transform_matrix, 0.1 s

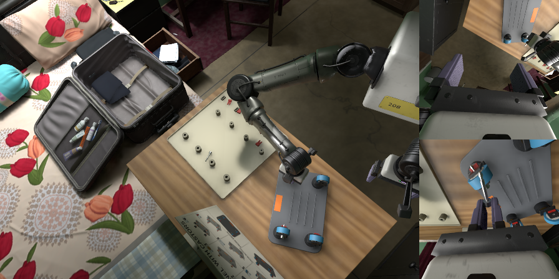R 355 -271 135, 2 0 -100, 16 99 0, 12. L 369 -18 465, 0 0 -100, 0 -100 0, 94. Base. Camera 753 -222 1299, -31 -33 -89, -48 87 -15
right matrix: -0.987 0.161 0.016 0.355 0.161 0.987 -0.002 -0.271 -0.016 0.001 -1.000 0.135; gripper: 0.012
left matrix: 1.000 0.000 -0.001 0.369 0.000 -1.000 0.001 -0.018 -0.001 -0.001 -1.000 0.465; gripper: 0.094
base: 0.000 0.000 0.000

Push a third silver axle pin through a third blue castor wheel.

right matrix: -0.999 -0.038 0.007 0.364 -0.038 0.999 0.003 -0.209 -0.007 0.003 -1.000 0.129; gripper: 0.001
left matrix: 1.000 0.000 0.000 0.369 0.000 -1.000 0.000 -0.018 0.000 0.000 -1.000 0.465
